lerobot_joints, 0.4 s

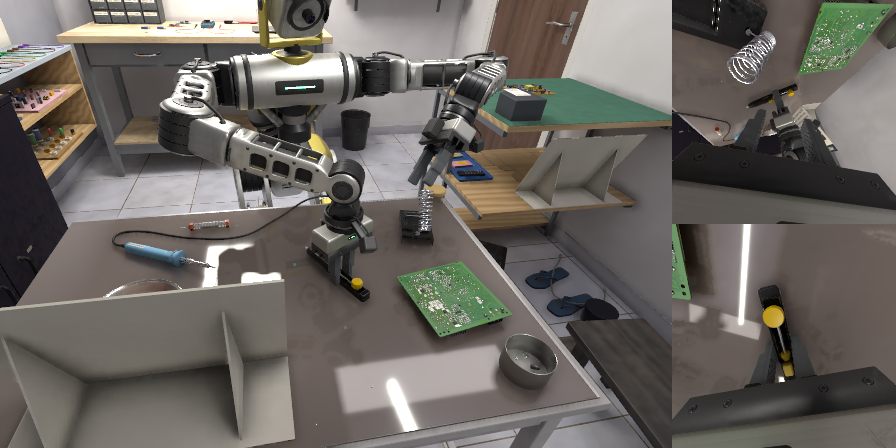R joints 93 10 -105 74 -84 77 39, 496 -17 734, 0 0 -100, 39 -92 0, 22. L joints 102 72 -95 120 -71 50 124, 437 168 892, 34 -62 -71, 90 -1 44, 50. Torso joints 242. Base. Camera 1020 -217 1242, -78 27 -57, 31 95 3
{"right_j1.pos": 92.6, "right_j2.pos": 10.4, "right_j3.pos": -104.6, "right_j4.pos": 73.6, "right_j5.pos": -83.6, "right_j6.pos": 77.0, "right_j7.pos": 39.4, "right_grip.pos": 20, "left_j1.pos": 102.4, "left_j2.pos": 71.7, "left_j3.pos": -95.1, "left_j4.pos": 119.8, "left_j5.pos": -70.9, "left_j6.pos": 50.2, "left_j7.pos": 124.3, "left_grip.pos": 45, "t1.pos": 241.9, "forward.pos": 0.0, "left.pos": 0.0, "turn_left.pos": 0.0}

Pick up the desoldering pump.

{"right_j1.pos": 96.0, "right_j2.pos": 11.6, "right_j3.pos": -102.2, "right_j4.pos": 75.1, "right_j5.pos": -81.4, "right_j6.pos": 80.1, "right_j7.pos": 38.9, "right_grip.pos": 0, "left_j1.pos": 102.4, "left_j2.pos": 71.7, "left_j3.pos": -95.1, "left_j4.pos": 119.7, "left_j5.pos": -70.9, "left_j6.pos": 50.3, "left_j7.pos": 124.4, "left_grip.pos": 45, "t1.pos": 241.9, "forward.pos": 0.0, "left.pos": 0.0, "turn_left.pos": 0.0}
